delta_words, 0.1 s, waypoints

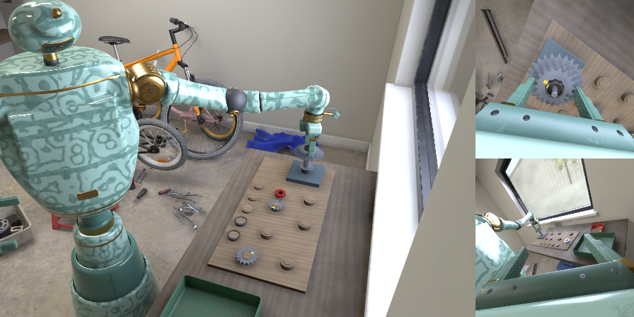R -483 568 604, 93 7 36, 34 19 -92, 110. L 271 775 1231, -2 100 2, -1 2 -100, 76. Base. Camera 919, 0 56 83, 100 0 0

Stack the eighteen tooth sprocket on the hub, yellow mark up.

R down 1 L right 0 tipaway 0 open 14 B500500500
